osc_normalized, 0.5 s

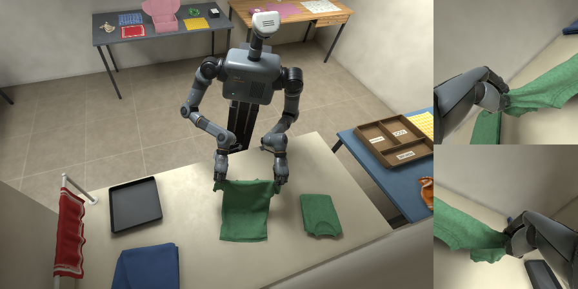R 551 -50 221, 29 1 -96, 96 4 29, 0, tips 18 46 120, 25 61 125, 6 60 125, -13 55 121. L 503 235 224, 28 8 -96, -91 -29 -29, 0, tips 16 -45 120, 25 -60 125, 6 -59 125, -13 -53 121. Base. Camera 1076 -12 1252, -58 -9 -81, -20 98 4

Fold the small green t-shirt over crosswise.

[0.271, 0.045, 0.318, 0.006, -0.148, 0.052, 1.00, 0.000, 0.000, 0.000, 0.000, 0.000, 0.000, 0.000, 0.000, 0.000, 0.000, 0.000, 0.000, 0.265, 0.056, 0.316, 0.046, -0.144, -0.049, 1.00, 0.000, 0.000, 0.000, 0.000, 0.000, 0.000, 0.000, 0.000, 0.000, 0.000, 0.000, 0.000, 0.000, 0.000, 0.000]
